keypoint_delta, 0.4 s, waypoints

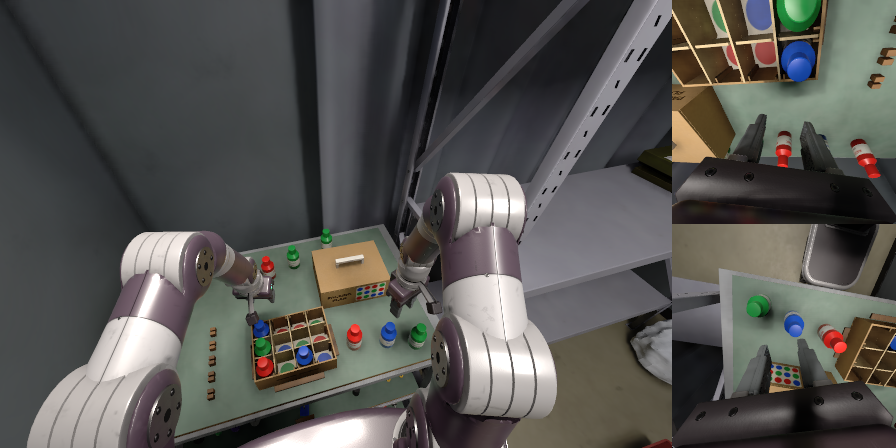R 175 681 399, 0 100 0, -81 0 -58, 38. L -216 731 460, 0 95 30, -100 0 -1, 48. Base. Camera 882, 0 69 73, 100 0 0

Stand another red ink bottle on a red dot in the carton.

R500500500500500501500500501 L477501653498496507498495512 B500500500
